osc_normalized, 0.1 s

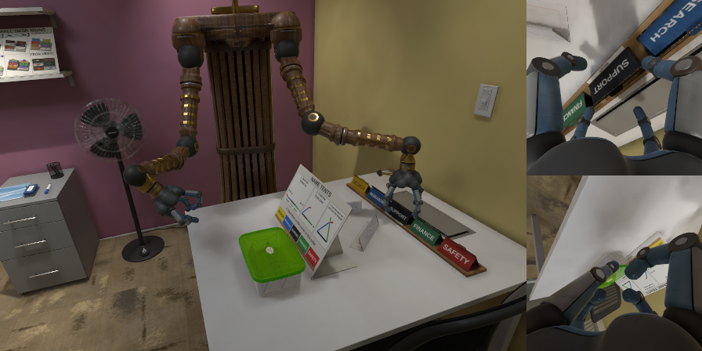R 687 -236 156, -2 65 -76, -10 75 65, 15, tips 0 0 179, 35 0 132, 0 34 132, -34 0 132. L 604 673 74, 1 1 -100, -97 -23 -2, 133, tips 0 76 179, 75 0 179, 0 -77 179, -75 0 179. Base. Camera 1748 -27 814, -90 6 -42, 9 99 -5

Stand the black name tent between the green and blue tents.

[0.000, 0.000, 0.000, 0.000, 0.000, 0.000, 0.85, 0.000, 0.000, 0.000, 0.000, 0.000, 0.000, 0.000, 0.000, 0.000, 0.000, 0.000, 0.000, -0.001, 0.000, 0.088, 0.000, 0.000, 0.000, -0.35, 0.000, 0.000, 0.000, 0.000, 0.000, 0.000, 0.000, 0.000, 0.000, 0.000, 0.000, 0.000, 0.000, 0.000, 0.000]
